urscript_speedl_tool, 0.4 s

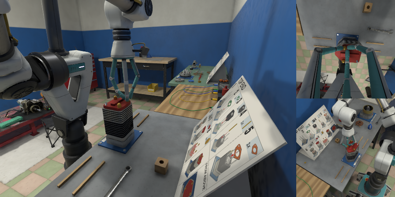R -88 201 537, -1 100 0, -75 -1 -66, 12, tips 0 -16 199, 13 5 200, 1 7 195. Camera 392, -1 36 93, 100 2 0

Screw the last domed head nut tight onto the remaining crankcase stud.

speedl(in_tool([0.003, -0.009, -0.045, 0.00, 0.00, 0.00]), a=5)
rq_move(226)
set_thumb([0.000, 0.001, 0.001])
set_index([0.001, 0.005, 0.000])
set_middle([-0.024, 0.000, 0.006])
